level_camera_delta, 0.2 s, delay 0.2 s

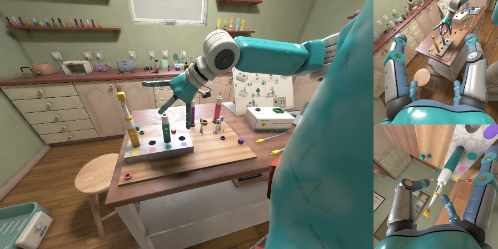R -68 171 360, -66 72 19, -29 -1 -96, 36, tips 0 -25 123, 96 0 109, 0 25 123, -92 0 112. L -356 -70 -8, 49 40 78, 86 -40 -33, 126, tips 0 73 123, 73 0 123, 0 -73 123, -73 0 123. Base. Head -49 33. Camera 350, 0 55 84, 100 0 0

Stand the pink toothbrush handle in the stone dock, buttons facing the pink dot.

R519472517482524491504t500498500i500500500m500502500r496500496 L500500500 B500500500 E501500
